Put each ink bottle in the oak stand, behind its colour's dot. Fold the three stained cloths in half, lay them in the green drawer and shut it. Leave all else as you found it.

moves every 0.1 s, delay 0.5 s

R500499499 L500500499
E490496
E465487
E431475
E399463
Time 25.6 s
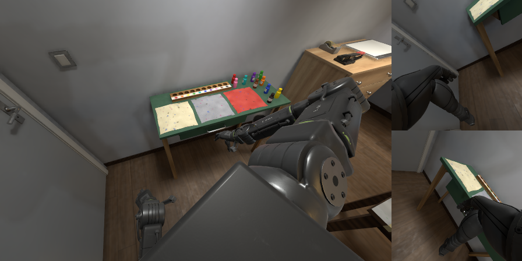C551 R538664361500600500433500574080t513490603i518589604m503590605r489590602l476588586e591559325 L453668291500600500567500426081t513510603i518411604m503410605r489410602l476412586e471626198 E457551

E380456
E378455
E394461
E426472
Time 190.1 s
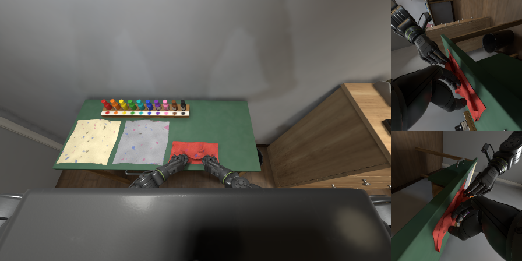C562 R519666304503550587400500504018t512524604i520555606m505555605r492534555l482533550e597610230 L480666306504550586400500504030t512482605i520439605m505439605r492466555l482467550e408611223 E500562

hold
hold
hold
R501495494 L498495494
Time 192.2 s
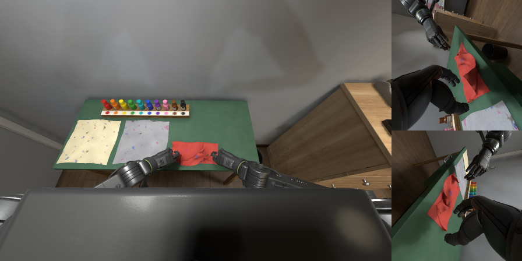C562 R532655304509583556403494524047t512509604i520569605m505570605r492534555l482533550e614594246 L468655305495582556402507480047t512491605i520431605m506431605r492466555l482467550e392600233 E500562

R516490512482508505500t500499500 L486490511481491495500t500501500
R515490512482508505500t500499500i500501500m500501500 L486490511482491495500t500501500i500499500m500499500
R514491511483508505500 L488491510483491496500t500501500
R513492510484507505500 L489491509485492496500
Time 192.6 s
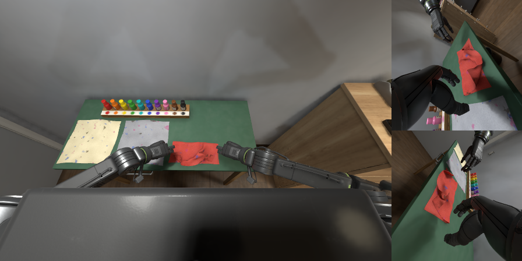C562 R537652308507594534407494535049t512508604i520570605m505570605r492534555l482533550e618587253 L464652309495594535406506468049t512492605i520430605m506430605r492466555l482467550e387596242 E500562

R510494507488506504500 L492493507488494497500
R507495505491504503500 L494495504492496498500
L496498502495498499500
R501498500 L498499500
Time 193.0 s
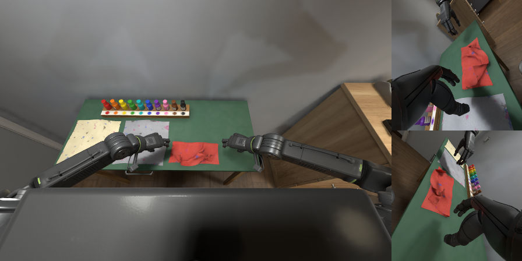C562 R543649311504599513411497545051t512507604i520571605m505571605r492534555l482533550e620580258 L459649312498599513410503456051t512492605i520429605m506429605r492466555l482467550e385592249 E500562

R500499499
hold
hold
R498501500500503500500 L502501500501497500500
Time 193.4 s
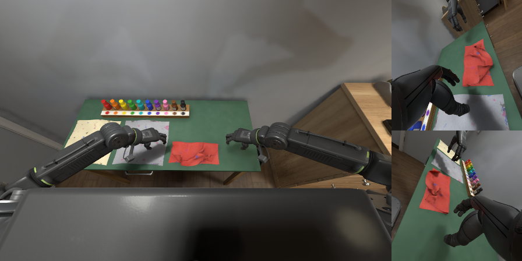C562 R545647313500600500414500550051t512507604i520571605m505571605r492534555l482533550e621577260 L457647314500600500413500451052t512493605i520429605m506429605r492466555l482467550e384591252 E500562

R495502501500506500500t500501500 L505502501501494500500
R490504502500511500500i500499500m500499500 L509503503500490500500t501495500i500503500m500503500
R487505502500515500500t500502500i500498500m500498500 L512504505500487500500t500498500i500502500m500502500
R484506504500518500500t501508500i499497500m500497500 L515506506500484500500t501492500i500504500m500504500
R482506504500520500500t500503500i500498500m500498500 L516507506500482500500t501483497i499509499m499509498r500500497l500500498
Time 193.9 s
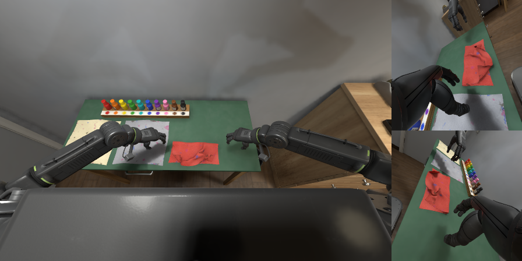C562 R545647313500600500414500551051t512507604i520571605m505571605r492534555l482533550e621577260 L457647314500600500413500450052t512493605i520429605m506429605r492466555l482467550e384591252 E500562

R481507505501522500500t500507500i500497500m500497500 L517507507500481500500t500497500i500502500m500502500r500501500l500501500
R481507505501522500500t501515498i500492499m500492499r500500498l501500498 L517507507501481500500t499504500i500500501r500500501l500500501
R482507505501522500500t500502500i500499500m500499500r500501500l501500500 L517506507501481500500i501498500l500500501
R483506505501522500500t500506499i500495499m500495499r500501499l500500499 L516507506501481500500t500503500i500501500m500501500
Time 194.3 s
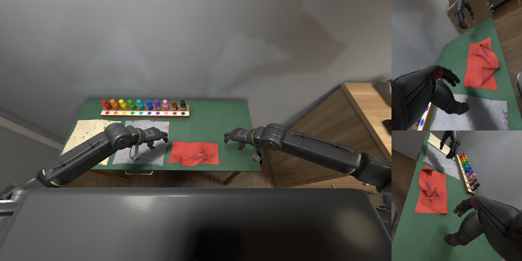C562 R541649315500600500423500564047t513510604i520569605m505570605r492534555l482533550e618583260 L460649316500600500421500438045t513489605i520431605m506431605r492466555l482467550e389597251 E500562

R484507504500522500500t499493501i500501500m500501501r500500501l500500501e475529498 L515507506500481500500
R485507503500522500500t500495500i500499500m500499500e474527498 L514507505500481500500t500498500i500502500m500502500
R485508503500522500500t500495501m500500501 L513508505500480501500t500495500i500502500
R487508503501521500500t500499500i500499500m500499500 L512508504500481501500t501486498i500506499m500505499r500500498l500500498
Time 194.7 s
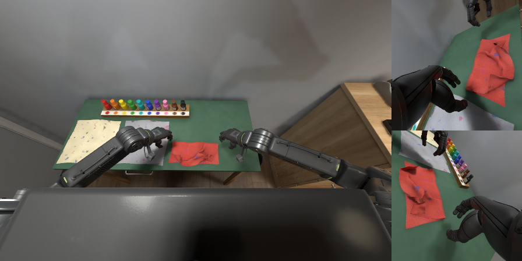C562 R535652317500600500443500582030t513521604i520564605m505564605r492534554l482533549e611594259 L466652319500600500438500422040t512486604i520434606m506434605r492466555l482467550e398606249 E500562

R488507503501520499500t500506500i500498500m500498500 L511507504501482500500t500497500i500502500m500501500r500501500l501500500
R490507502500517499500t500501500i500499500m500499500 L510506503501485500500t500503500m500501500r500500501
R489509502500512500500 L510509503500489500500r500500501l500500501
R488513502500507500500 L510513504500494500500i500499500
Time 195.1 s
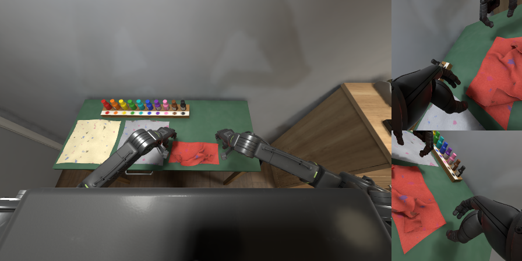C562 R529654319499600500467500594035t513515604i520564605m505564605r492534555l482533550e602604258 L472654321500600500458500409037t513485604i520436605m505435605r492466555l482467550e409614246 E500562

R489518502 L510518504
R492521502 L508521503
R495522500 L505522501
R498519500 L502520500
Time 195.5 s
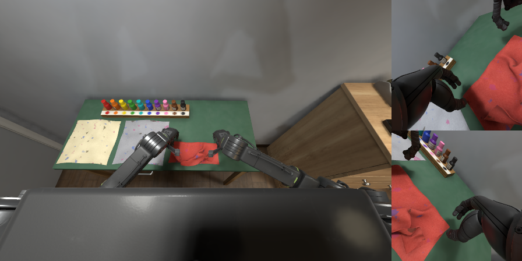C562 R525657320500600500488500599032t513517604i520562605m505563605r492534555l482533550e593611257 L475657323500600500476500403032t513483604i520438605m505437605r492466556l482467550e420619244 E500562

R499513499 L500513499
hold
hold
hold
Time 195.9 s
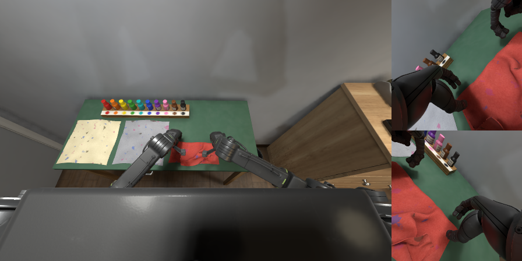C562 R522664321500600500491500600033t513516604i520562605m505563605r492534555l482533550e588614256 L478664324500600500478500402034t513484604i520438605m505438605r492466556l482467550e424621244 E500562

hold
hold
hold
hold
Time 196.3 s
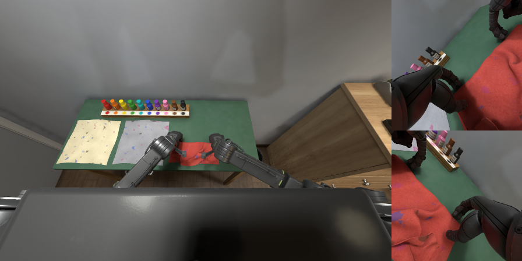C562 R522668321500600500490500600033t513516604i520562605m505563605r492534555l482533550e587615256 L478668324500600500478500402034t513484604i520438605m505438605r492466556l482467550e424621243 E500562

hold
hold
hold
hold
hold
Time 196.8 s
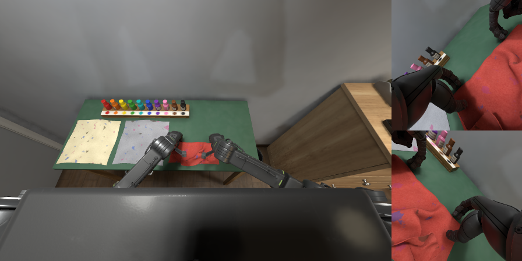C562 R522668321500600500490500600033t513516604i520562605m505563605r492534555l482533550e587615256 L478668324500600500478500402034t513484604i520438605m505438605r492466556l482467550e424621243 E500562

hold
hold
hold
hold
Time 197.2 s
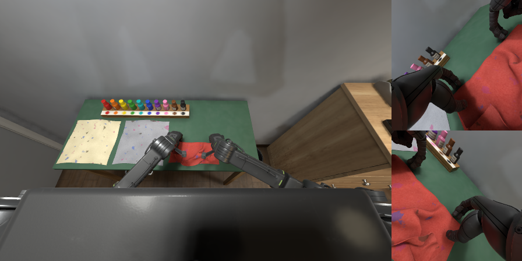C562 R522668321500600500490500600033t513516604i520562605m505563605r492534555l482533550e587615256 L478668324500600500478500402034t513484604i520438605m505438605r492466556l482467550e424621243 E500562

R500501499 L500501499
R500502499 L500503499
R500504499 L500504499
R500504499 L500504499
R500504499 L500504499
R500503499 L500504499
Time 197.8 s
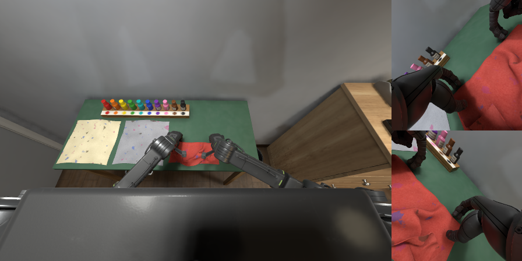C562 R522668321500600500490500600033t513516604i520562605m505563605r492534555l482533550e587615256 L478668324500600500478500402034t513484604i520438605m505438605r492466556l482467550e424621243 E500562

R500502499
hold
Rt500502500i500498500m500498500 Lt500498500i500502500m500502500
Rt500505499m500497499 Lt500496500m500501500
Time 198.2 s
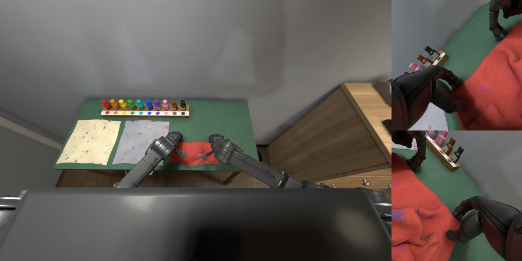C562 R522669321500600500490500600033t513516604i520562605m505563605r492534555l482533550e587615255 L478669324500600500478500402034t513484604i520438605m505438605r492466556l482467550e425621243 E500562

Rt501513497i499495499m500494498r500500498l500500498 Lt501489498i499505499m500504499r500500498l500500498
Rt502519496i499492499m500492498 Lt501482496i499508498m500507498l501500498
Rr500500497l501500498 Lt501483496i499508498m500508498r500500497
Rt501510498i500494499m500494499l501501498 Li500506499m499506499l501499498
Rt500506498i500495499m500495499r500500498 Lt501494499i500505500m499505500r500500498
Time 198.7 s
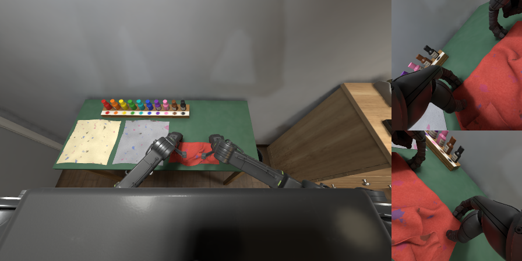C562 R522670321500600500490500600032t513517604i520561605m505562605r492534555l482533550e587615256 L478670324500600500478500402032t513483604i520439605m505439605r492466556l482467550e425621244 E500562

Rt500504499i500495499m500495499r500500498l500500498 L500499499i500504500m500504500r500500498l500500498
Rr500500498l500500498 Lt500496499i500505499m500504499r500500498l500500498
Rt500504499i500496499m499496499r500500498 Lt500495499i500505499m500504499r500500498
Ri500496499r500500498l500500498 Lr500500498l500500498
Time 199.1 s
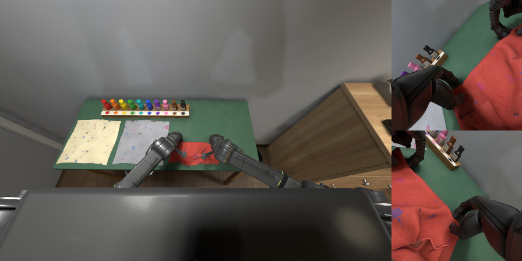C562 R522670321500600500490500600007t514534601i519554604m505554603r492534553l482533548e587615255 L478670324500600500478500402007t514466601i519447603m505446603r492466553l483467548e425621243 E500562

Rt500505498i499495499m500496499r500501498 Lt500494498i499505499m500504499r500500498
Rt500506498m500495499l500501498 Lt501493498i499506499m500505499r500499498l500499498
Ri499495499
Rt500507498i500494499r499501499 Lt501492497i499506498m500505498
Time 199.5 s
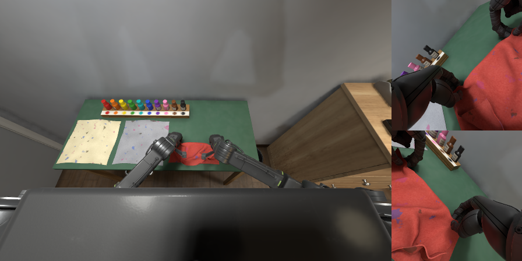C562 R522670321500600500490500600000t514537600i519550604m505550603r492534550l482534545e587615255 L478670324500600500478500402000t514463601i519451604m505451603r492466550l482466545e425621243 E500562

Rm500495498 Lt501491497i499507498m500506498r499499499
Rt500508497i499493498
Rt500509497m500494498r500501499
Lt501490496i499508497m499506497r500499499
Lm499507497
Ri499492497m499494497
Rt500509496
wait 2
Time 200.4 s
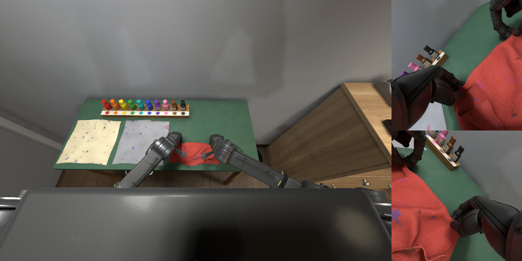C562 R522670321500600500490500600000t514537602i519550605m505548604r491536547l482535543e587615255 L478670324500600500478500402000t514463602i520452605m505452604r491464547l482465543e425621243 E500562

Le495498505
L501500499e481493517
Le470487529
Le466482537
Le468479539
Le472477540
Re502498504 L499501498e477477539
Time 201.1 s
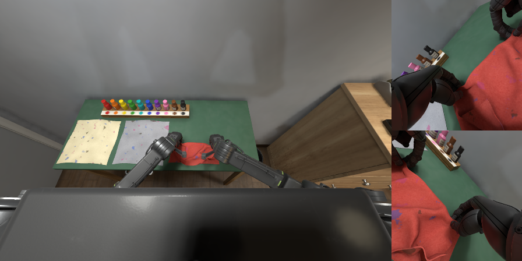C562 R522670321500600500490500600000t514537602i519550605m505548604r491536547l482535543e587615256 L478670324500600500478500402000t514464602i520452605m505452604r492464547l482465543e423620245 E500562

Re507493515 Le485483528
Re512486527
Re514481535
Re513478537
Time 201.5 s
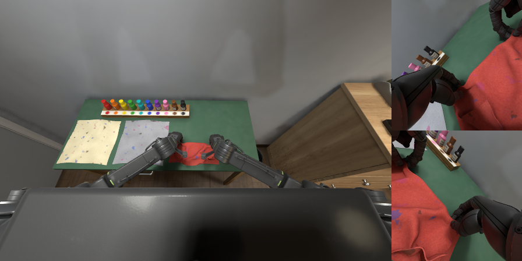C562 R522670321500600500490500600000t514537602i519550605m505548604r491536547l482535543e587615255 L479670324500600500478501402000t514464602i520452605m505452604r492464547l482465543e412614258 E500562

Re510477538
R500499499e507478535 L500499499
R500495499e505483524 L500495498
R500490498e505489512 L500490497
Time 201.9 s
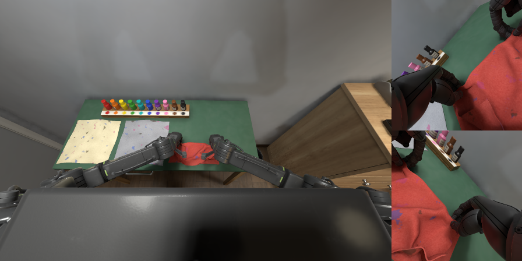C562 R522670321500600500490500600000t514537602i519550605m505548604r491536547l482535543e591611263 L478670324500600500478500402000t514463602i520452605m505452604r492464547l482465543e408609265 E500562

R500485496e505493505 L501485497
R500483496 L501482496
R500482496 L500481496
R500482497 L500482496
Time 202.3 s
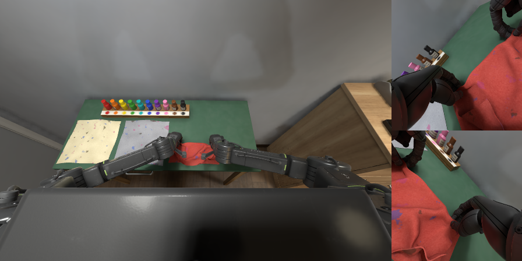C562 R522669321500600500491500600000t514537602i519550605m505548604r491536547l482535543e594604274 L478669324500600500478500402000t514464602i520452605m505452604r492464547l482465543e407609265 E500562

R500481496 L500482496
R500481496 L500482496
R500481494 L500480495
R500479493 L500479494
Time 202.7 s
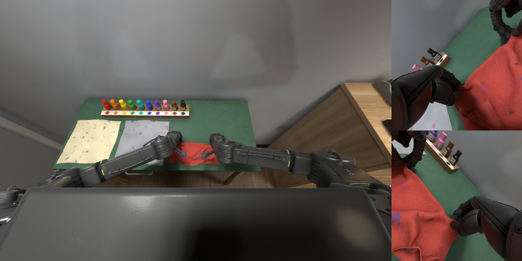C562 R522664320500600500491500600000t514537602i519550605m505548604r491536547l482535543e595601275 L478664323500600500478500402000t514464602i520452605m505453604r492464547l482465543e406608265 E500562

R501477492e505493504 L500477492
R499474492e505484516 L500475491
R496474491500499501500e502457546 L500474491
R497474491e494428571 L500474491
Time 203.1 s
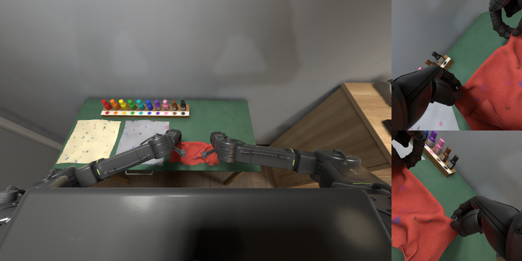C562 R522657318500600500490500600000t514537602i519550605m505548604r491536547l482535543e597600275 L478657322500600500478500402000t514464602i520452605m505453604r492464547l482465543e404607266 E500562

R502475491e485414576 L500474491e495492509
R506474492499501498500e478417562 L502473491e487470536
R506474492e476430544 L502474490e483441564
R504475491e477442531 L499476490e486422575
